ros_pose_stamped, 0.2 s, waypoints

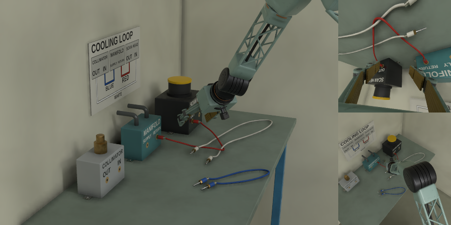R 952 -550 117, 57 -51 -64, 68 73 2, 112. Base. Camera 357 1280 787, 34 -88 -32, -93 -36 1
pose: {position: {x: 0.9523, y: -0.5501, z: 0.1172}, orientation: {x: 0.336, y: 0.842, z: -0.148, w: 0.396}}
gripper: {position: 0.1121}
base: {forward: 0.0000, left: 0.0000, turn_left: 0.000}

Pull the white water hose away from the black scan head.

pose: {position: {x: 0.9382, y: -0.5658, z: 0.1155}, orientation: {x: 0.392, y: 0.817, z: -0.183, w: 0.382}}
base: {forward: 0.0002, left: 0.0000, turn_left: 0.001}
